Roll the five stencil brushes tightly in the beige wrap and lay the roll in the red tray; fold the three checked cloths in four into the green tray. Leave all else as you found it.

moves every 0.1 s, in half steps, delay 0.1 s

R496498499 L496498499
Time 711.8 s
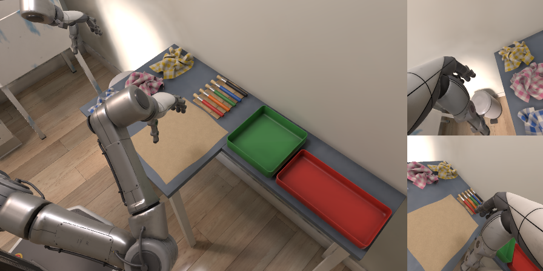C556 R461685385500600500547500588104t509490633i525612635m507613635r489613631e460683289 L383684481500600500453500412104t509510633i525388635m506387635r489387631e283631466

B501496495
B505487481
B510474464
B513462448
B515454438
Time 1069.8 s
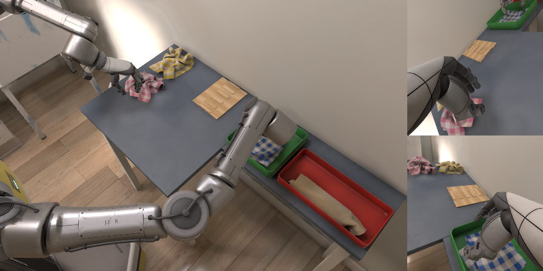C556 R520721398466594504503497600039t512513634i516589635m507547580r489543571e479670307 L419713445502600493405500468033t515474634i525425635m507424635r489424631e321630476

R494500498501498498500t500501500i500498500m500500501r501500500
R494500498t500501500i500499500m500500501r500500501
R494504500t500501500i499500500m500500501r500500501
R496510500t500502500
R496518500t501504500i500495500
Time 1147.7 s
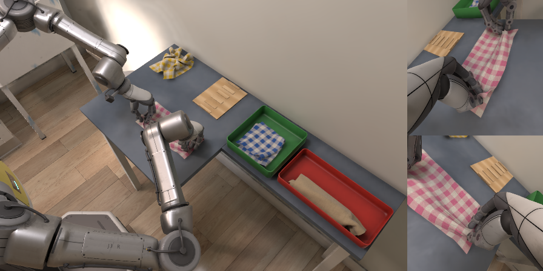C556 R471737396484598485547521586011t516537635i525564635m506564635r489564632e470700294 L428736429485597482403482484004t517460635i525439635m506440635r489440631e343643472

R495498496i500504500 Li500497500m500497500r500496500
R493500495t500498500m500502500 L494500498t500502499i501497500m500497500r500496500
R496500494r500501500
R496496494t499497500i500503500m500503500r500503500 L496498499t500502499i500498500m500498500r500498500
R495492496i500504500m500503500 L496498500t500502500i500498500m500498500
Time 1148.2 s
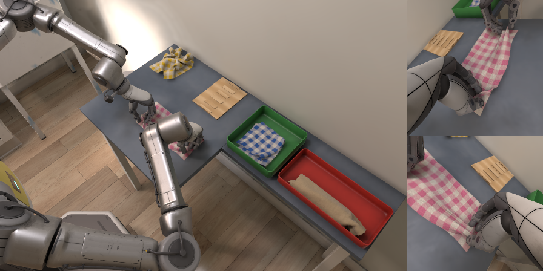C556 R470737395484598485547521586018t516534634i525568635m506567635r489568632e470700293 L428737429485597482403482484012t516463634i525435635m506435635r489434631e343643472

R495484496t500497500i500503500m500503500r500503500 L494498500t499504500i500497500m500496500r500497500
R496476499i500501500m500502500 Li500497500r500497500
R496470500502498501500t500497500i500501500m500503500r500503500e507480505 L496496499t499504500i500496500m500496500r500496500
R493468502503494499500 L496492499
R492470505503486497500t500497500i500502500m500503500r500503500 L496486499t499503500i500496500m500497500r500496500
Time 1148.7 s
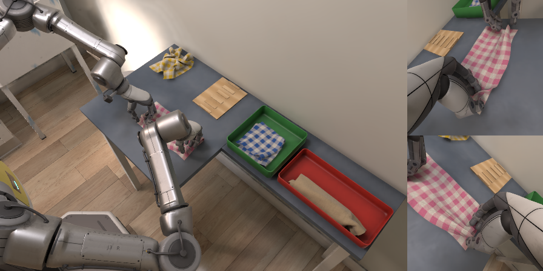C556 R470732395484598486547520586026t515530634i525572635m506572635r489572632e471696293 L427736429485597482403482484022t515468634i525430635m506430635r489430631e342642472

R488474508505478498500 L496480499t500502500i500498500r500498500
R487474512507472498500t500497500i500503500m500503500r500503500 L498476499t499504500i500497500m500496500r500496500
R484474513509468499500t500499500i500501500m500501500r500501500 L496474499501498498500t500501500i500499500m500499500r500499500
R484476515509466499500t500497500i500503500m500502500r500503500 L493472502501498496500t499504500i500497500m500497500r500497500
R484476515510466497500t500500499i501500500m500499500r500500499 L487468506504498495500
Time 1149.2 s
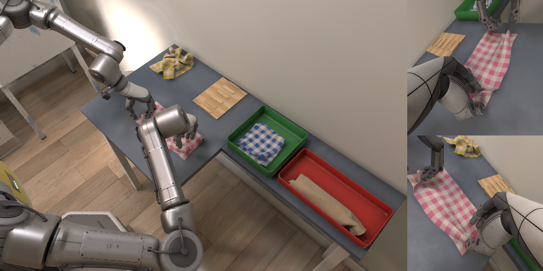C556 R467725398489599488526514596032t515527634i525575635m506575635r489576632e473693294 L427731429486597482403483483029t515472634i525427635m507427635r489426631e340639472

R484476513510468497500t500497500i500503500m500503500r500503500 L481462510505496493500r500498500
R484476513510468497500t500499500i500500501m500501500r499500500 L476458512507494492500e474460501
R484476513509468499500t499497500i500503500m500504500r500503500 L474458514508492490500
R484476513509468499500t500499500i500500499m500501500r500500499 L474458514508492490500
R484476513509468499500t500498500i500502499m500502500r500503500 L475458514508492490500
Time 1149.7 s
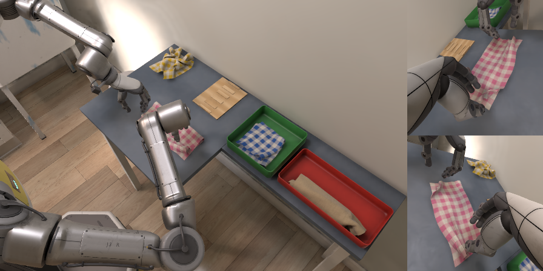C556 R463719402494600494494505600038t514524634i525578635m507578635r489578631e474690295 L422720433496599488403493477034t514474634i525425635m507425635r489424631e332629473

R484476513510468497500i500502500r500502500 L475458514507494492500
R487480512508472496500 L479464511507494492500
R490486509505480498500t500499500 L483474506507496494500
R494490504502488501500 L490484505503498497500
R496494500502494501500
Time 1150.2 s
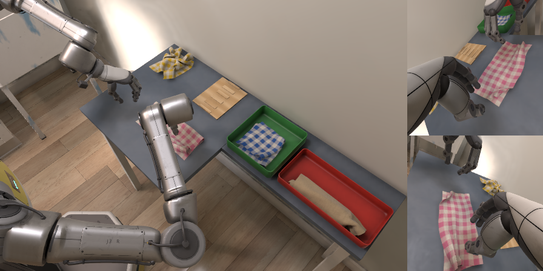C556 R461715405497600499474500596041t514522634i525579635m507579635r489580631e475688298 L418713436502600493404500473034t514474634i525425635m507425635r489424631e325624474

hold
hold
R498500499
R494504504500496500500t500499500m500501500
R492510510500490500500i500501500r500501500
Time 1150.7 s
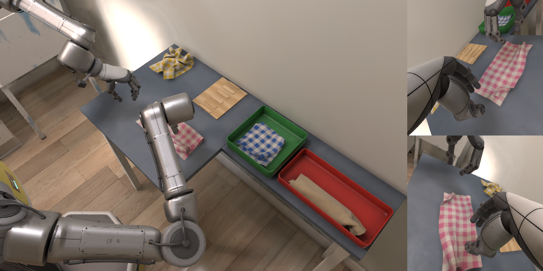C556 R461715406497600500471499596041t514522634i525579635m507579635r489580631e475688298 L417713436502600493404500473034t514474634i525425635m507425635r489424631e325624474

R487518519500480500500t500499500m500501500
R484526526502474501500t500498500i500502500m500501500r500502500
R480530531502470501500m500501500r500501500
R480532531502468501500m500502500r500501500
R477532532502468501500
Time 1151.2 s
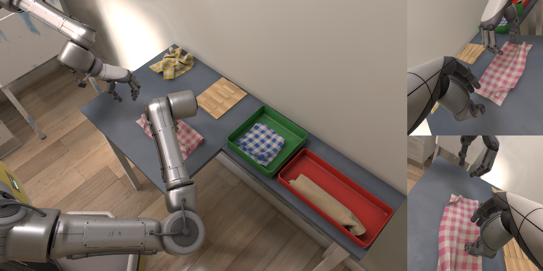C556 R457722412496600499450498587045t514520634i525581635m507581635r489582631e473691307 L418713436502600493404500473034t514474634i525425635m507425635r489424631e325624473

R478532530504468500500t500499500i500501500r500501500
R481532529504470500500
R483530523502474501500
R487528517500482500500
R492524510500490500500
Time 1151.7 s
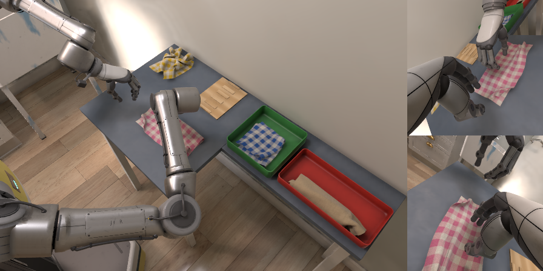C556 R453731420496600500431497572047t513519634i525582635m507582635r489583631e471694317 L417713436502600493404500473034t514474634i525425635m507425635r489424631e325624473

R494522504 L497498497
R497520501
R498518499
R498516499
R498514499
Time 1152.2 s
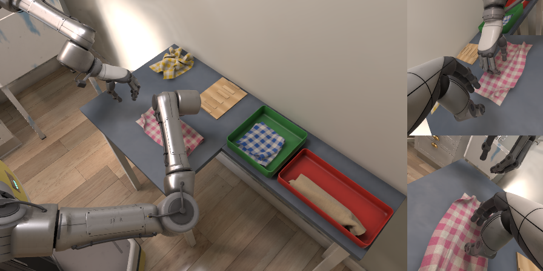C556 R452737420495600500429497571047t513519634i525582635m507582635r489583631e469696318 L417713436502600493404500473034t514474634i525425635m507425635r489424631e324624474

R498508499
R499504497
R499500497
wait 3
R498502499
R498504499
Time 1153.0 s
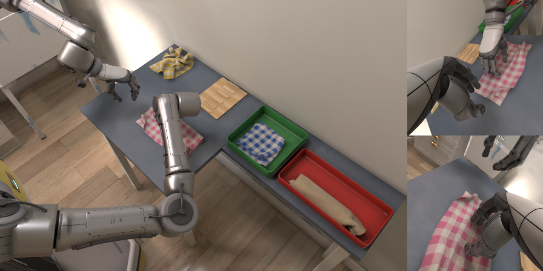C556 R452738420495600500429497571047t513519634i525582635m507582635r489583631e469697318 L417713436502600493404500473034t514474634i525425635m507425635r489424631e324624474

R499506497
hold
R499504497
R498506499
Rt500499500
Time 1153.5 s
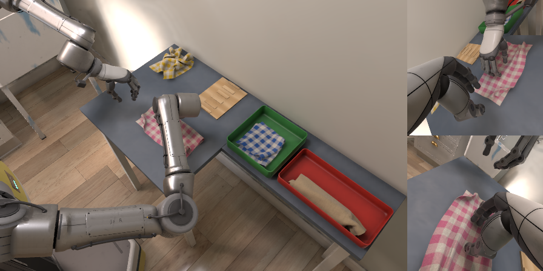C556 R452739420496600500429497571047t514520634i525582635m507582635r489583631e469698318 L417713436502600493404500473034t514474634i525425635m507425635r489424631e324624474

hold
R499506497
hold
Rt500499501
hold
R499506497502500501500m500501500
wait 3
Rt500498500
hold
hold
Rt500501500i500498500m500498500r500499500
Rt500504500m500499500r500495500
Rt501510499i499495500m500497500
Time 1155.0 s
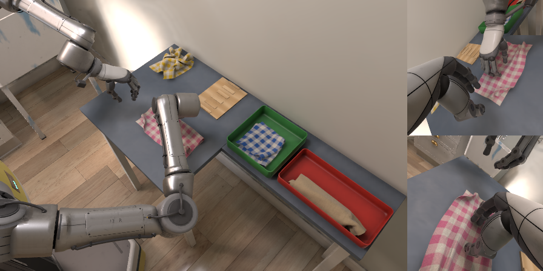C556 R452739420496600500429497571046t513519634i525581635m507582635r489582631e469698318 L417713436502600493404500473034t514474634i525425635m507425635r489424631e325624474

Rt501515498i499493499m500496499r500495500
R498506499t501514498i499493499m500496499r500497500
Rt500510498i500494499m500495499r500496500
Rt499504500r500496500
R499506497t499499500i500499500r500496500
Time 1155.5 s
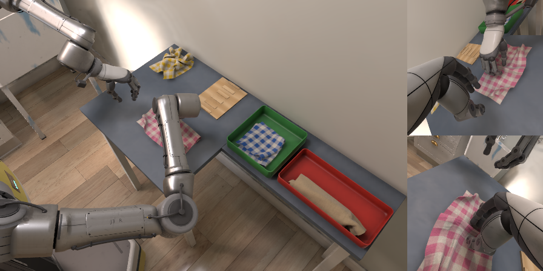C556 R452739421496600501429497571024t516534632i524573634m507577634r489575631e469698318 L417713436502600493404500473034t514474634i525425635m507425635r489424631e324624474

Rt499497501r500497500
Rt499496502m500499501r500497500
Rt499495502i500501501r500499500
Rt499494502i501502501m500500501r500501500
R499508497t499493502m500500501r500503500
Rr500504500
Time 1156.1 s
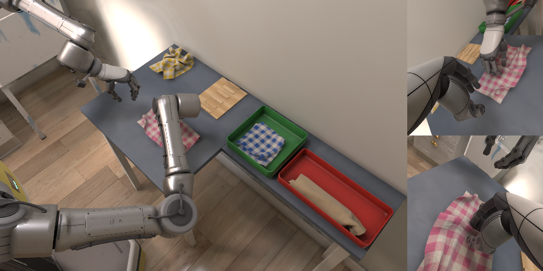C556 R452739421496600501429496571024t516534633i525573635m507575635r489571631e469698318 L417713436502600493404500473034t514474634i525425635m507425635r489424631e324624474

Rt499494501i500500501m500499500r500501500
Rt499498501i500499500r500498500
R501508496t500502500i499497499m500499500r500495500
R501506496t500503500i500497499
Rt500504499i500497499m500498499
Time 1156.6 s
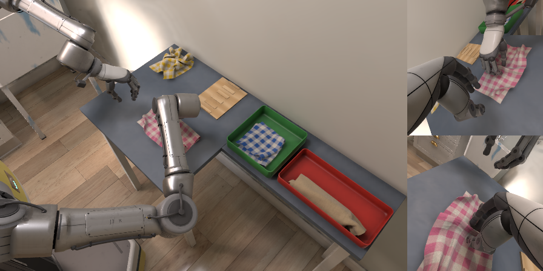C556 R452739421496600501429497571022t516535633i524572635m507574635r489571631e469698318 L417713436502600493404500473034t514474634i525425635m507425635r489424631e325624474

Rt500507498i500495499m500497499r500499500
Rt500508498i499495499r500499500
R496506499t500506499m500498500
Rt499504499i500497499m500498500r500499500
Rt499503499i500497499m500498500r500498500
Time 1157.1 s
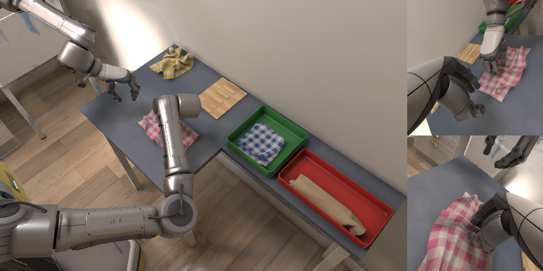C556 R452740421496600501429496571010t518543631i524567634m506570634r489568631e469698318 L417713436502600493404500473034t514474634i525425635m507425635r489424631e324624474

Rt499503499
Rt499503500i500497500
R501506498t499503499
Rt499503499m500498501r500499500
R499506497t499504499i499497499r500498500
Rt499503499
Rt499503499m500498500
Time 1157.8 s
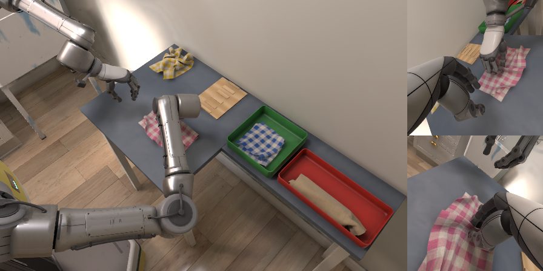C556 R452740421496600501429496571005t518544631i524564633m506568634r489565631e468698318 L417713436502600493404500473034t514474634i525425635m507425635r489424631e324624474

Rt499504499i500497500r500499500
Rt499503499
Rt499503499
Rt499504499m500498500r500499500
Rt499504499i500497499
Rt499504499
Rt499504499r500499500
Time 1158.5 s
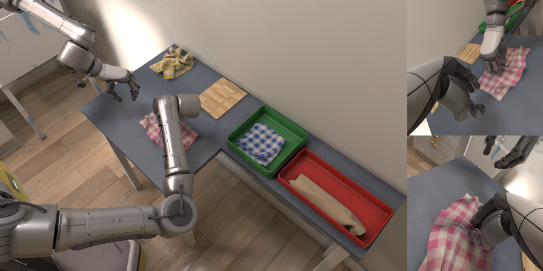C556 R452740421496600501429496571003t518546631i524563634m506566634r489563631e468698318 L417713436502600493404500473034t514474634i525425635m507425635r489424631e325624474

Rt499504499
Rt499504499
Rt499504499i500496499m500498500
Rt499504499
Rt499504499
R499508497t499505498i499496499r500499500
Rt500505498m500498500
R499500497t500508497i499494498m500497499
Rt500512495i499492497m500496499
Rt500513495i499492497
R499494497t500512495i499492497
R499488497498500499500t500512495m500497499r500499500
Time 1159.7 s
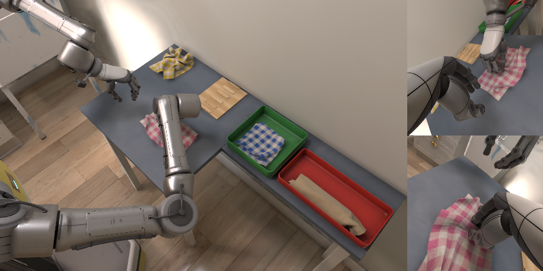C556 R452739420496600501429497571000t518547631i524562634m507564634r489562631e469698318 L417713436502600493404500473034t514474634i525425635m507425635r489424631e324624474

R501480498t500513495i499491497m500496499
R501476498t500513495
R499472497t500513495r500499500
R499470497t501513495i498490497
R501464496500502500500t501513495m499496499r500499500
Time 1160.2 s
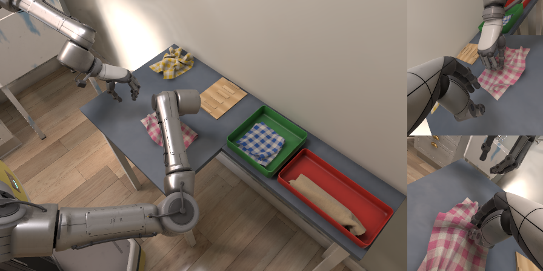C556 R452733420496600500430497571000t518547632i524562634m507563634r489560631e470695318 L417713436502600493404500473034t514474634i525425635m507425635r489424631e324624474

R501458496500504500500t501513495
R501454496500504500500t501514494i499489496m499495498r500499500
R501454496500504500500t501514494r500499500
R501452496499504502500t501515494
R501452496499504502500t501514494r500499500
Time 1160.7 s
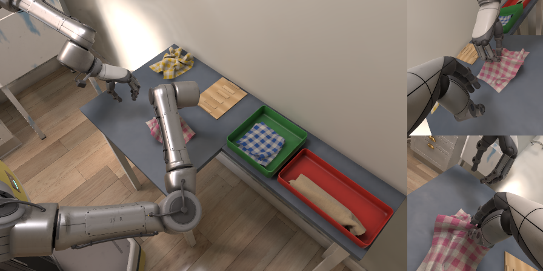C556 R453722419495600500432497573000t518547632i525562635m506562634r489559631e472690318 L417713436502600493404500473034t514474634i525425635m507425635r489424631e324624474

R503452497500504500500t501514494
R503454497500506500500t501514494
R503454497500506500500t501514494
R505458493500506500500t501514494
R511464487500512500500t501514494
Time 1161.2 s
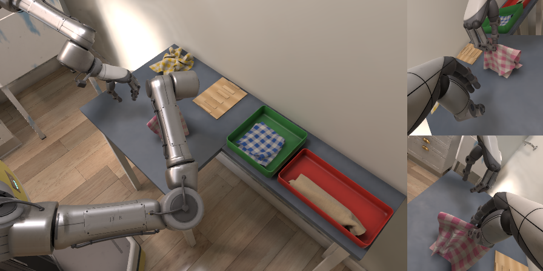C556 R454711419495600500436497576000t518547632i525562635m506562634r489559631e474684317 L417713436502600493404500473034t514474634i525425635m507425635r489424631e324624474

R518472479500520500500t501514494
R526480471499526502500t501514494
R532488467499530502500t501514494
R535492464500534500500t501514494
R535494464500534500500t501514494
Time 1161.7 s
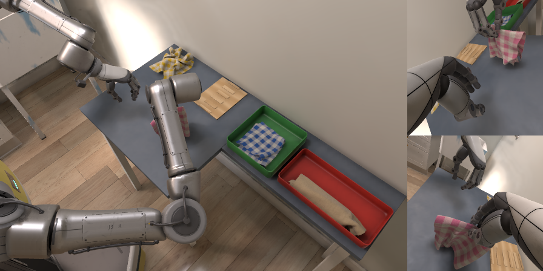C556 R461706412495600501455497589000t518548632i525562635m506562634r489559631e476683306 L417713436502600493404500473034t514474634i525425635m507425635r489424631e324624474

R535494464500534500500t501514494
R535492464500534500500t501514494
R535492464500534500500t501514494
R535492464498534499500t501514494
R535494462498536499500t501514494
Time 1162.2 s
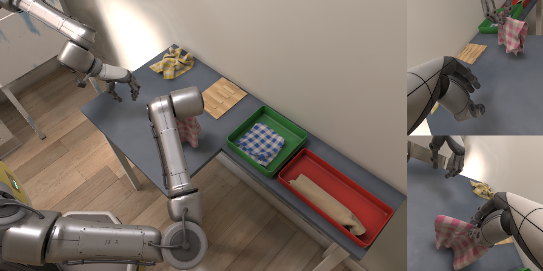C556 R471705403495600502485497599000t518548632i525562635m506562634r489559631e477682293 L417713436502600493404500473034t514474634i525425635m507425635r489424631e324624474

R535492464501536498500t501514494
R535494464501534498500t501514494 L498498499
R535492464500534500500t501514494
R533494463500534500500t501514494
R535492464498534499500t501514494
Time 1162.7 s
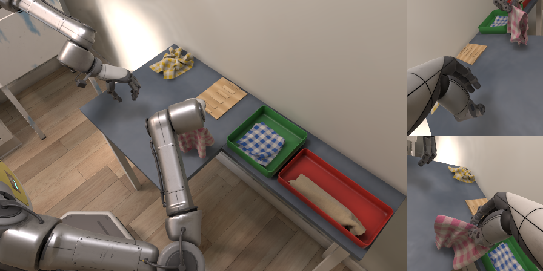C556 R481703393496600504517497599000t518548632i525562635m506562634r489559631e476681282 L417713436502600493404500473034t514474634i525425635m507425635r489424631e324624474

R534494466498532499500t501514494
R536494466500532500500t501514494
R538496467500528500500t501514494
R542496469498526499500t501514494
R545498472499524497500t501514494
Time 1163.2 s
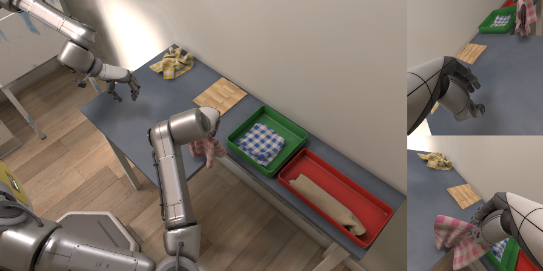C556 R491703385497600504542497591000t518548632i525562635m506562634r489559631e474679275 L417712436502600493404500473034t514474634i525425635m507425635r489424631e324624474

R545500472501524498500t501514494
R545500470500524500500t501514494
R545500470500522500500t501514494
R545500472498522499500t501514494
R543498471499522497500t501514494
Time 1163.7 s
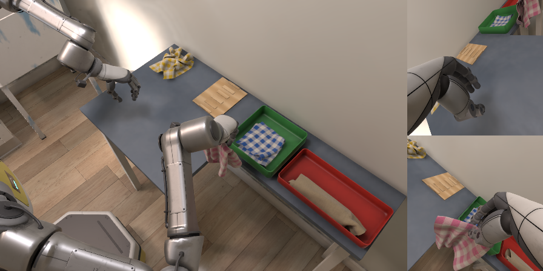C556 R503703377498600505560498580000t518548632i525562635m506562634r489559631e473679270 L417713436502600493404500473034t514474634i525425635m507425635r489424631e324624474

R540498472501522498500t501514494
R537498475501520498500t501514494
R526500482500514500500t501514494
R517498489498510499500t501514494
R506498496t501514494
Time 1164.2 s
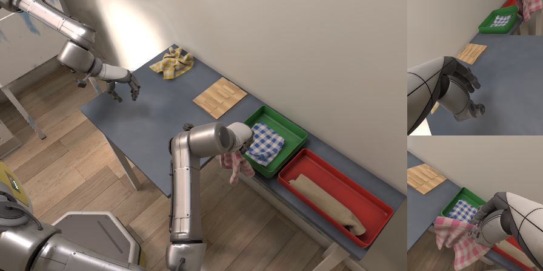C556 R512703372499600505571497570000t518548632i525562635m506562634r489559631e473678268 L417713436502600493404500473034t514474634i525425635m507425635r489424631e324624474

Rt501514494
Rt501514494
Rt501514494
Rt501514494
Rt501514494
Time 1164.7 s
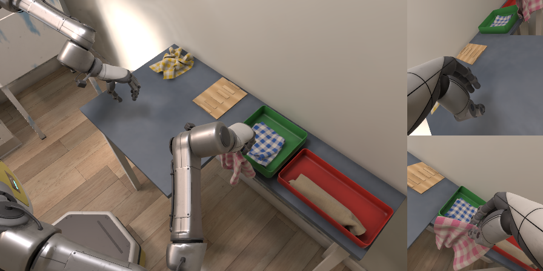C556 R512703372499600504572497569000t518548632i525562635m506562634r489559631e473678268 L417713436502600493404500473034t514474634i525425635m507425635r489424631e324624474

Rt501514494
Rt501514494
Rt501514494
Rt501514494
Rt501514494
Rt501514494
R503498503t501514494
R509500510t501514494
R516504519t501514494
R522508527503500499500t501514494
R526510533t501514494
